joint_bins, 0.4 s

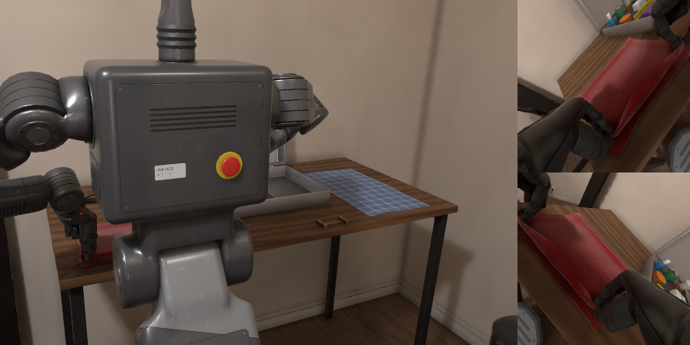R joints 77 42 -126 136 10 -73 103, 288 -119 27, -2 -1 -100, 96 26 -2, 0, tips 16 32 124, 24 48 125, 6 48 124, -10 43 57, -22 41 52. L joints 32 54 -76 136 10 -72 65, 291 135 26, -1 0 -100, -95 32 1, 0, tips 16 -32 124, 24 -48 125, 6 -47 125, -10 -43 57, -22 -42 51. Torso joints 356. Base. Camera -786 239 560, 85 -44 -30, -45 -89 4

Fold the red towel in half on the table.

128 128 128 128 128 128 128 71 127 117 130 129 143 129 128 142 129 128 126 133 128 128 132 128 128 128 128 128 128 128 69 127 139 130 128 114 129 129 114 130 128 128 132 128 129 132 128 128 128 128
